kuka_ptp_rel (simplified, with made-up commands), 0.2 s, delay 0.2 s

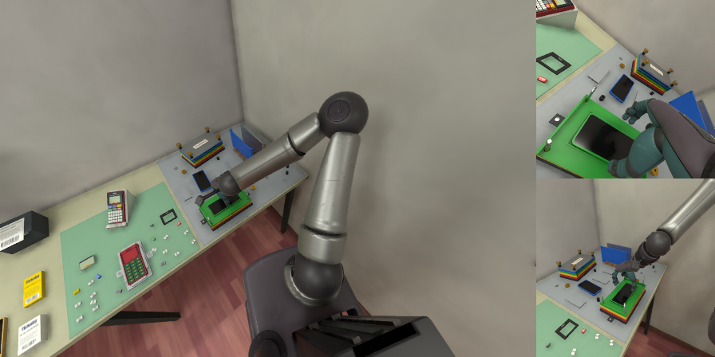R joints 27 47 66 124 71 -40 -87, 451 205 947, -1 0 -100, 94 35 -1, 70, tips 15 4 124, 24 89 125, 6 89 125, -10 41 66, -21 39 59. Torso joints 721. Base. Camera 13 133 1599, 58 -17 -80, -28 -96 0

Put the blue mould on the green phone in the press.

PTP_REL {A1 -1.93, A2 0.61, A3 -1.92, A4 -7.14, A5 5.37, A6 -6.07, A7 2.37}
GRIP(34.2)
SET_thumb({thumb_x 0.0, thumb_y 5.9, thumb_z 0.0})
SET_index({index_x 0.0, index_y -8.3, index_z 0.0})
SET_middle({middle_x 0.0, middle_y -8.3, middle_z 0.0})
